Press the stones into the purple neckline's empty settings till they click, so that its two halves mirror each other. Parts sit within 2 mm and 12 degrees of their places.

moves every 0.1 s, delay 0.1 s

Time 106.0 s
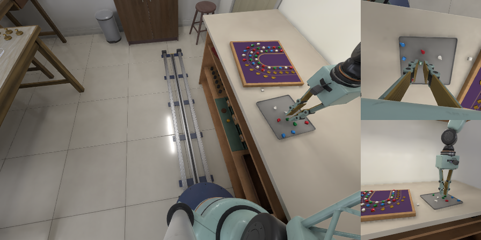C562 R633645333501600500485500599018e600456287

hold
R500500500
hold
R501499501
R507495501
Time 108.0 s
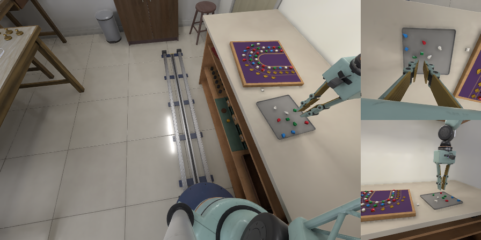C562 R637639334501600500485500599018e600454282

R481518497
R490515498
R496510499
R499505499500501501500
hold
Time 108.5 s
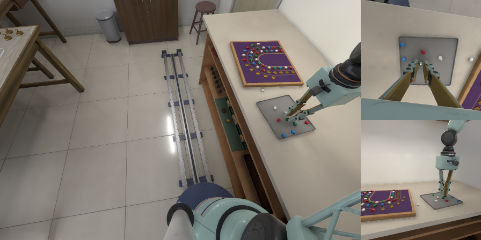C562 R633645333501600500485500599018e600457287

hold
hold
R507495501
R515490502
R522484503
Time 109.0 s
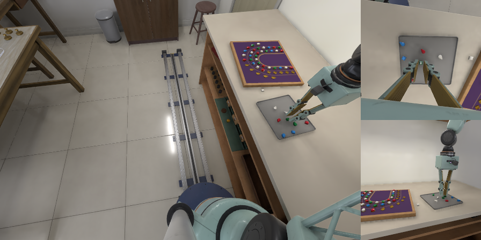C562 R636643333500600500486500599019e601456285

R525482504
R525482503
R522485503
R516490502
R510494502
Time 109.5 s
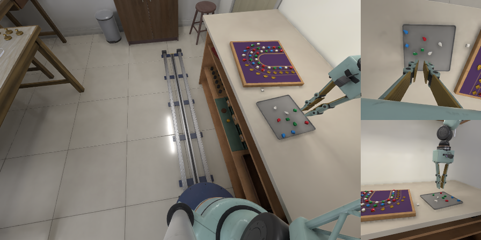C562 R648634335499600500486499599018e604455281

R504497501
hold
R500500500
hold
R499500500
